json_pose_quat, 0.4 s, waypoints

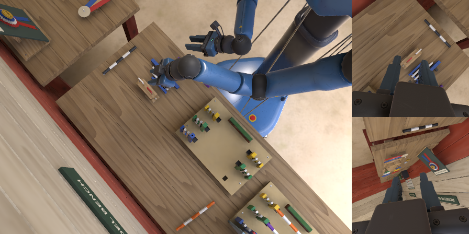R 329 -248 238, 53 -69 -49, 84 49 22, 34. L 552 -190 324, 41 -41 -82, -71 -70 0, 34. Base. Camera 702 159 1506, -11 -15 -98, -81 58 0
{"right": {"position": [0.329, -0.248, 0.238], "rotation": [0.477, 0.479, 0.719, -0.163], "gripper": 0.034}, "left": {"position": [0.552, -0.190, 0.324], "rotation": [0.116, 0.879, -0.369, 0.280], "gripper": 0.034}, "base": [0.000, 0.000, 0.000]}

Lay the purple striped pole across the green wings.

{"right": {"position": [0.330, -0.248, 0.238]}, "left": {"position": [0.552, -0.191, 0.324]}, "base": [0.013, 0.036, -0.132]}
